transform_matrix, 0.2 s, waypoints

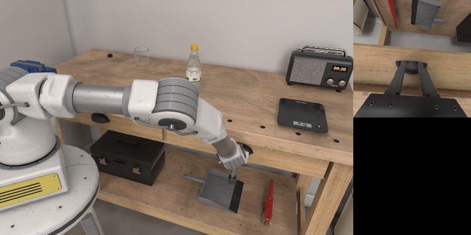R 679 12 47, 58 58 -58, -71 71 0, 32. Camera 133 -621 699, 35 78 -52, 91 -41 0
matrix: -0.410 -0.706 0.577 0.679 -0.405 0.708 0.579 0.012 -0.817 0.003 -0.577 0.047; gripper: 0.032

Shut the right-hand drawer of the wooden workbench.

matrix: -0.408 -0.707 0.578 0.682 -0.405 0.707 0.579 0.014 -0.818 0.003 -0.575 0.047
